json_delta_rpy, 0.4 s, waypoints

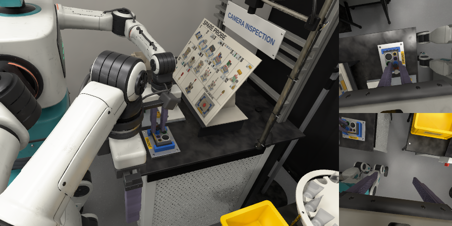R 230 -350 224, 0 0 -100, 0 -100 0, 128. L 413 -52 73, 0 0 -100, -100 0 0, 23. Base. Camera 179 -633 653, 33 70 -63, 93 -35 9

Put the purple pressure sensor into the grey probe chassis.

{"right": {"position": {"x": -0.3, "y": -0.1, "z": 0.1}}, "left": {"position": {"x": 24.1, "y": 48.6, "z": 32.9}}, "base": {"forward": -0.1, "left": 0.0, "turn_left": 0.0}}
